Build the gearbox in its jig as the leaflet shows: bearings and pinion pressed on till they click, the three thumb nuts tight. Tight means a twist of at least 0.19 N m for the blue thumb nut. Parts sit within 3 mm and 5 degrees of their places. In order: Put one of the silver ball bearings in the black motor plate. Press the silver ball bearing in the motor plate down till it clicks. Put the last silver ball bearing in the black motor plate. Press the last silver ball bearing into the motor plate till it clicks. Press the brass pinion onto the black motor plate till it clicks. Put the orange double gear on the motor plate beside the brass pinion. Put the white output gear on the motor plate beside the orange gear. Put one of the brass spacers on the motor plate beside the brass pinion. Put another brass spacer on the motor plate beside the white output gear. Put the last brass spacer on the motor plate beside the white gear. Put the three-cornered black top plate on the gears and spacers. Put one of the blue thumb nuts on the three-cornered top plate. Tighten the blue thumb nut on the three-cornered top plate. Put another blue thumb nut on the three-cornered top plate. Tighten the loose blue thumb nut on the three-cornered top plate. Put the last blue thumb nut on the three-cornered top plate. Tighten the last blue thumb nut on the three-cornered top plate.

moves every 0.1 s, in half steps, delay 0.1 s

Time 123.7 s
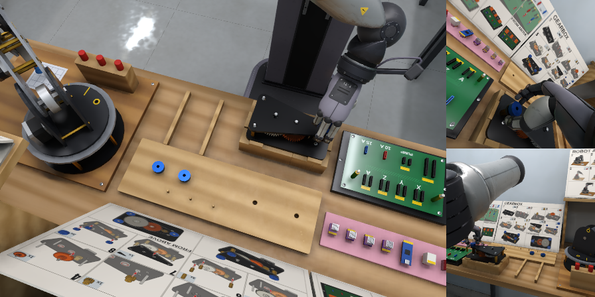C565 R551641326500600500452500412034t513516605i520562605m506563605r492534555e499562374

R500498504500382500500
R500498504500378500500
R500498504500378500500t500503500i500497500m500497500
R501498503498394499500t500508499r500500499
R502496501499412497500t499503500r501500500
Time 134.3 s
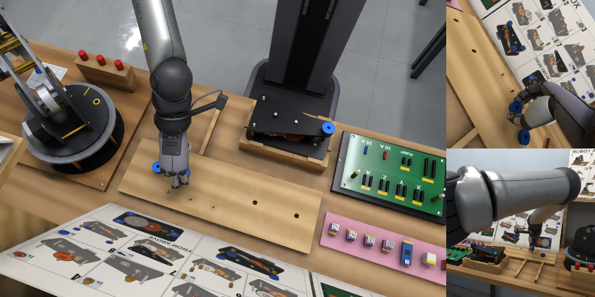C565 R480651308500600500495500400020t513524604i519556605m505556606r492534551e467570397

R581414549500468500500
R603434560500466500500t500506499r500501499
R617462568500466500500t500507498i500497499m500495498r500501498
R621482570500468500500t500508498
R611494566501470498500r500501498
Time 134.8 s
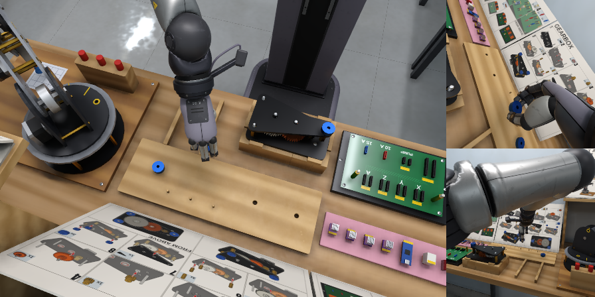C565 R497637318500600500516500401019t513524604i520556605m505555605r492535549e465563404

R597500558501474498500e498496506
R579506546501480498500
R558508533t500507499i500498500
R537508520500492500500t500505499i500499500m500496499
R520504510r500500501
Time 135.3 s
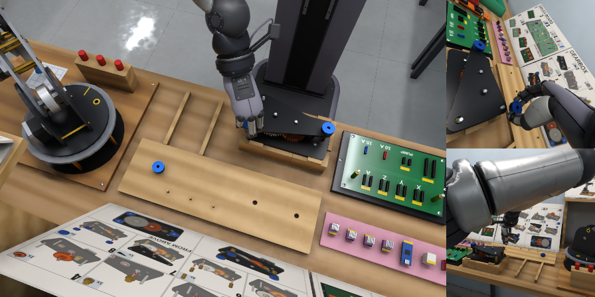C565 R513638328500600500530500405019t513524604i520556605m505555605r492536548e465562404

hold
hold
hold
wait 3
R501502503499500497500
R501504503497500497500
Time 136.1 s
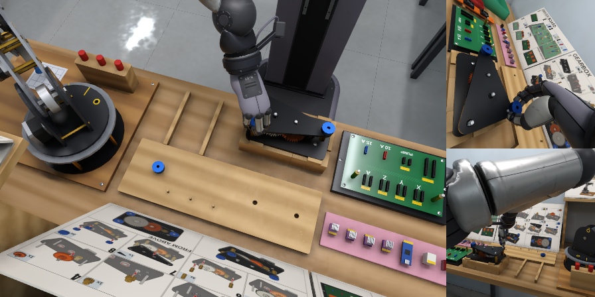C565 R515638329500600499532499405020t513524604i520556605m505556606r492536549e464563404

R501506503
R501508503
R502508501
R502508501
hold
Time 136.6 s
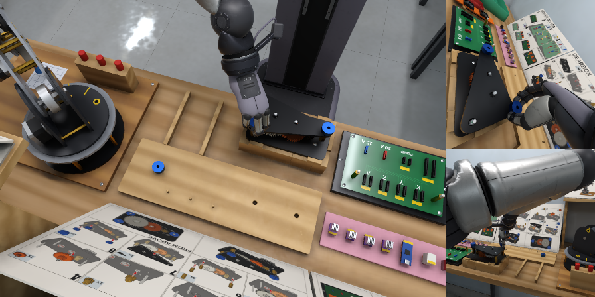C565 R514640329502600498532498405020t513524604i520556605m505556606r492536549e464564405

hold
hold
R504502502502540501500e499522493
R504502502502582501500
R504500502500618500500
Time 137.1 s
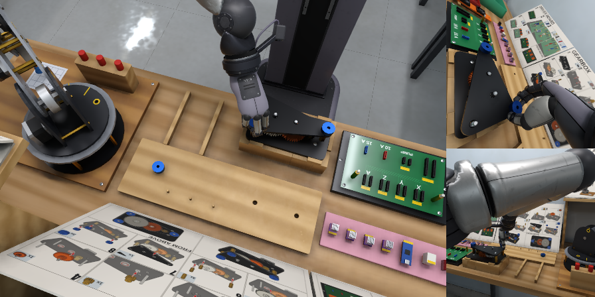C565 R515641329501600500516499401019t512524604i520556605m505556606r492536549e464566404

R503498499497632501500t501505499
R503498499496608500500t501502500i500499500m500498500
R502498501495568502500t500499500i500501500m500501500
Rt500498500i500502500m500502500
Rt500497500i500504500m500503500
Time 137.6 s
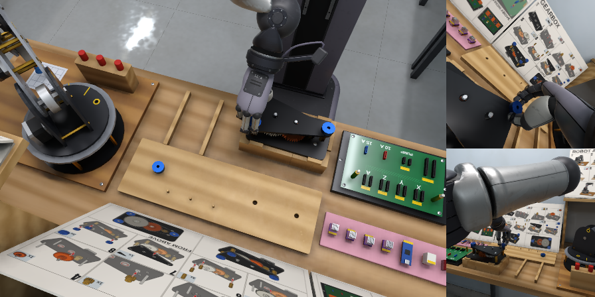C565 R515641329500600498455498411022t512523604i520557605m505558606r492536549e470567395

R502498501t500496500i500504500m500504500
Rt500495500i500505500m500505500r500499503
Ri500503500r500499504
Rr500498505
Rt501498500r500499504
